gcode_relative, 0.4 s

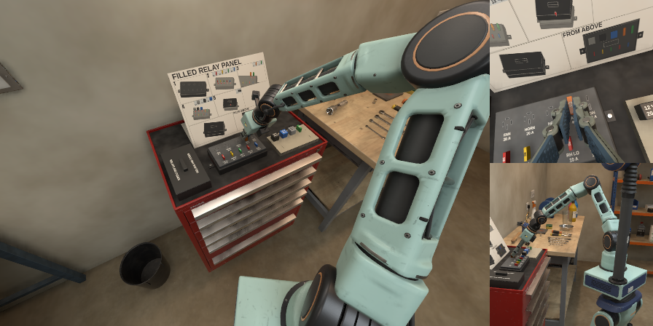R 607 194 76, 45 30 -84, 56 -83 0, 7. Camera -5 141 610, 65 6 -75, 9 -100 0

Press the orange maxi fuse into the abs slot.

G91 G1 X-0.3 Y-0.1 Z-8.6 A0.0 B0.0 C0.0 S0.0
